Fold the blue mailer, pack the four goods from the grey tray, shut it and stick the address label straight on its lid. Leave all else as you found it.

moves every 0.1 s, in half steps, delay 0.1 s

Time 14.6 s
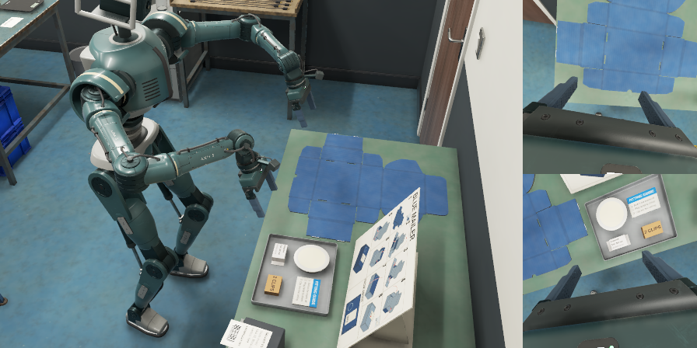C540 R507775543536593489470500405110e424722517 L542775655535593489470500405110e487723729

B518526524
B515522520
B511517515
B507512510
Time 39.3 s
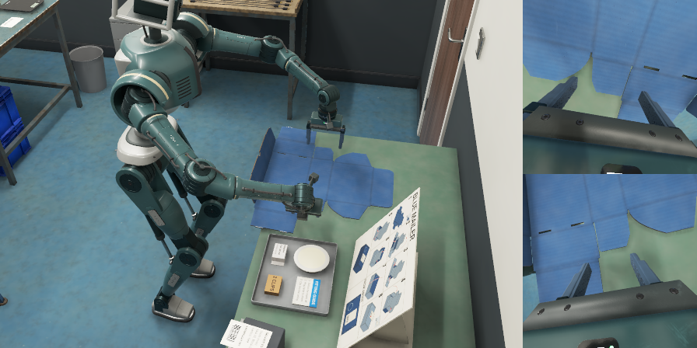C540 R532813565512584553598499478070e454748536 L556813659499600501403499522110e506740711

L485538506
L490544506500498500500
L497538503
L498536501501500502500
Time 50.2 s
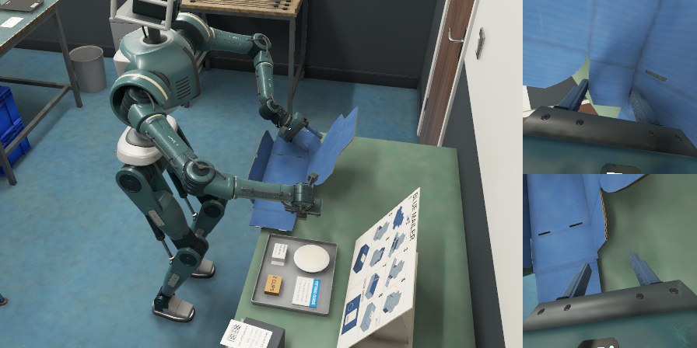C540 R532813565513584553598499478070e453748536 L547813660579559483442581510073e494751737

L499534503503500501505
hold
hold
R505510528
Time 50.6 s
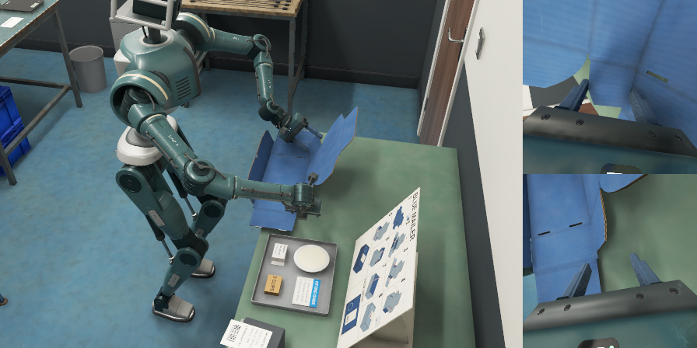C540 R532813565513584553598499478070e453748536 L547813660580558483443581510072e494752737

R508518557501498502497 L499534503504502505500
R506522569501496502500
R506520556501496502484
R502514536
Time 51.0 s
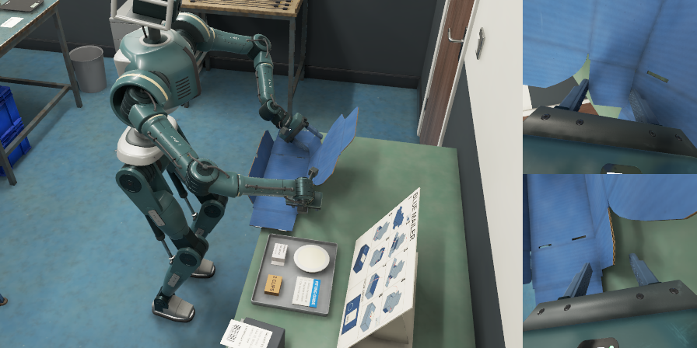C540 R533817577511584553598500480059e456750539 L547813660579558483442581510072e494752737

R499508518 L497532503503502503510
R498504505 L500530504503502503507
R498504501500500500486 L500528504
R496506502
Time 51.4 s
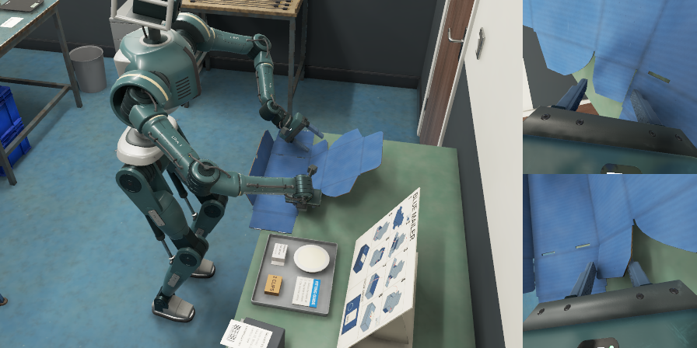C540 R532817579511584553598500480045e456751539 L547813660579558483443581511076e494751737

R496506506500500500490 L500528504
R495508509500500500490
R491512510500500500490
R491516510500498500490
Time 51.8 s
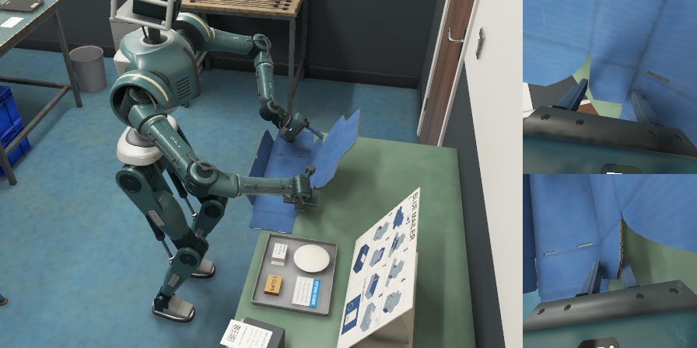C540 R531818580511584554598500479028e454751538 L547813660579559483443581511076e494751737

R493522509498498501490
R496528510498498501490 L498530505
R497534510501498502481 L498532505
R499530507
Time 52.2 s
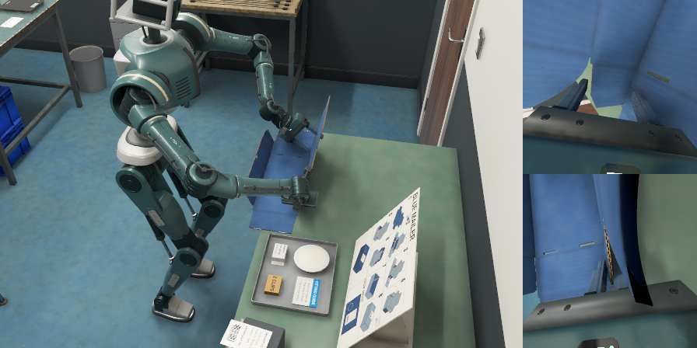C540 R529821581509584554598502481006e454753539 L547813660579558483443581511076e494752737

L498532505502500504497
hold
L500524506504500505497
L499508520504500509500e501484513
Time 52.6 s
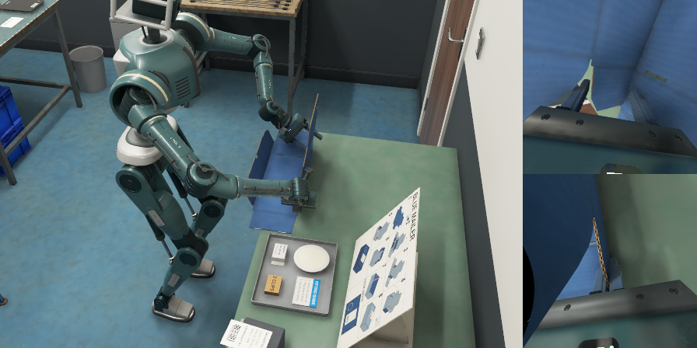C540 R529821581509583555598502481002e454753539 L547814660579559483442581511065e494752737

L501488540503500512500e496466532
L507486571505500522500
L513486575502502532500
L510494552489506537500
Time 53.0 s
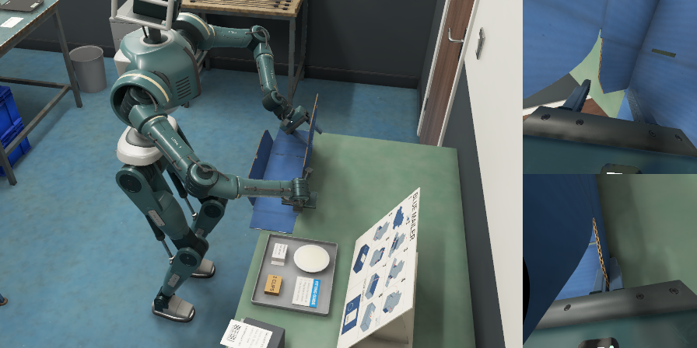C540 R529821581509583555598502482002e454753539 L547811672569571484430570513067e491742747

L505498522475510538497
L500500504468512539500
L497500499466512538500
L497500499467510535500
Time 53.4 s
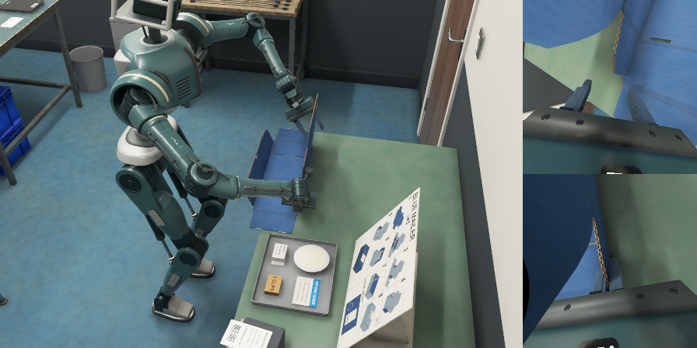C540 R529821581509583555598502482002e454753539 L547811675545582463414550506064e488735754

L499498498470508532500e495488509
L499498498472508531496e491516506
L497498497469510534500e486544503
L497496497466512538500
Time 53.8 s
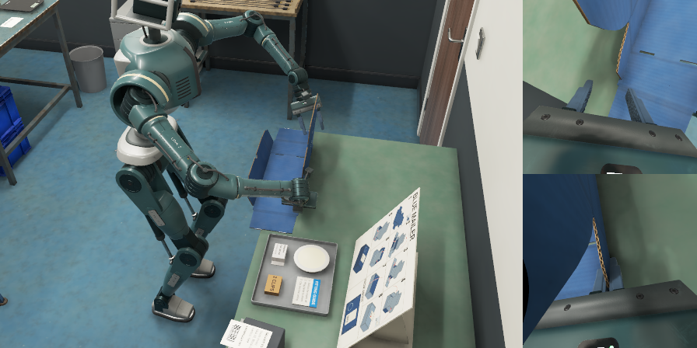C540 R529821581509583555598502482002e454753539 L547810675523579443404529502060e486737755

L497496497476510525500
L498498496489504509500
hold
L501502497
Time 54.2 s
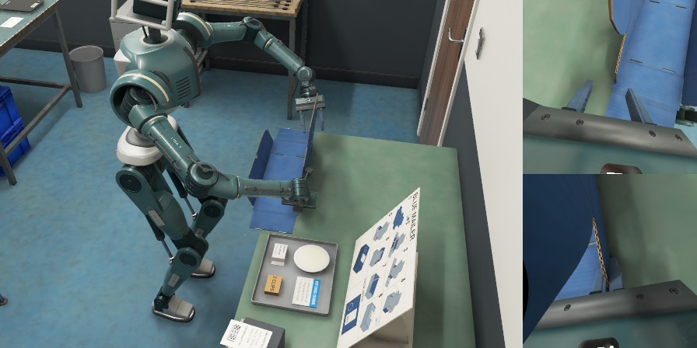C540 R529821581509583555598502482002e454753539 L546809675512574434402519503060e485741755

L500502496
L486504471
L471506445502500499500
L455506443509498496500
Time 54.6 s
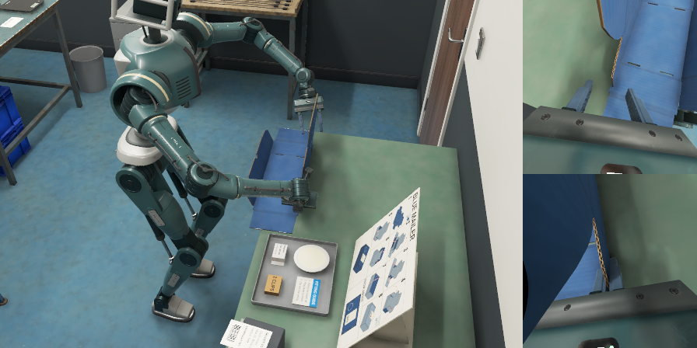C540 R529821581509583555598502482002e454753539 L543809669512574434402519504060e486741753

L446506457520496490500
L442506470529494486500e519456492
L441506472533494486500
L445506466537496485500
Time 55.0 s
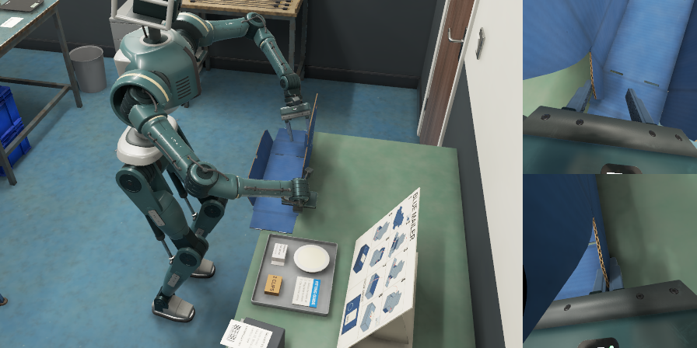C540 R529821581509583555598502482002e454753539 L531810661521584450404527505060e490734751

L452508457543496483500
L472506447541496483500
L490506437535496486500
L507506439530498488500
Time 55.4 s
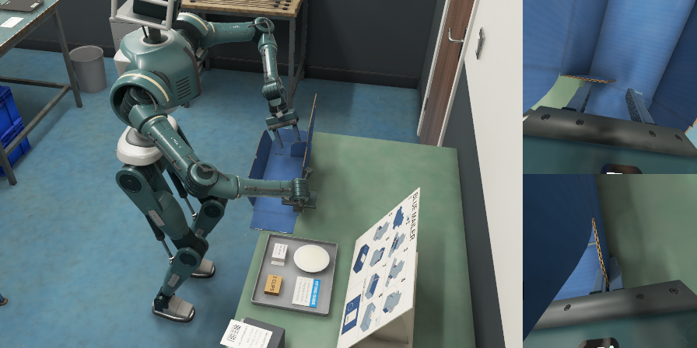C540 R529821581509583555598502482002e454753539 L524811650534591475408537511060e500736735

L517508446525500492500
L523506452520500496500
L528504458516500498500
L523504471512500497500e511492448
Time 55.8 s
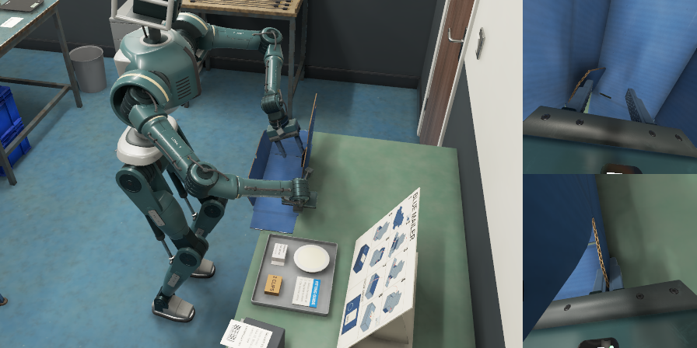C540 R529821581509583555598502482002e454753539 L528811640538592490410539517060e505737716

L512502487506500500495
L490480506504502509500
L465444525503502523500
L448430541504500526495
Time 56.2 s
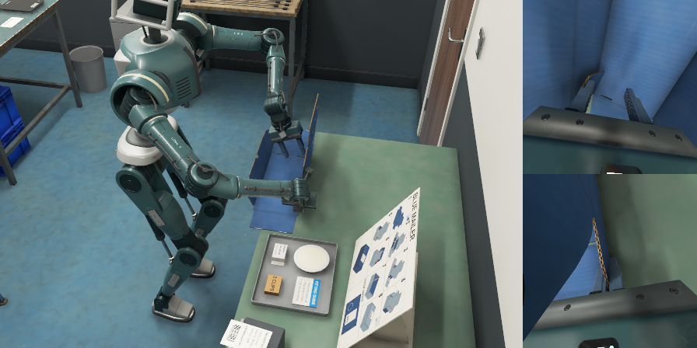C540 R529821581509583555598502481002e454753539 L526806641532595493407532519055e506732716

L436442550506500526500
L429470559504500520495
L423492570503500514500
L419506576502500510495e475496571
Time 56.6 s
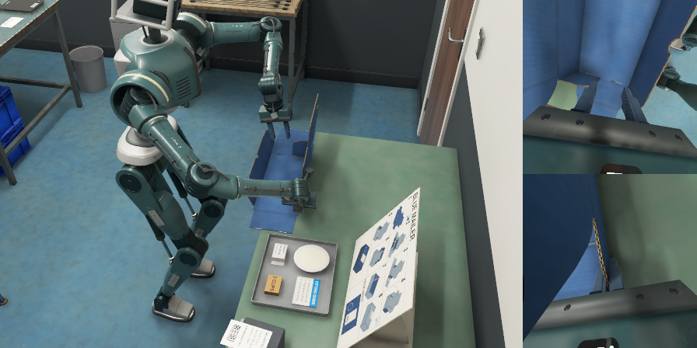C540 R529821581509583555598502481002e454753539 L511798653518598496404519519045e503728729

L417510577502500510500e471498566
L417510577504500509495e468500569
L417510577503500507500
L442528558499500498495
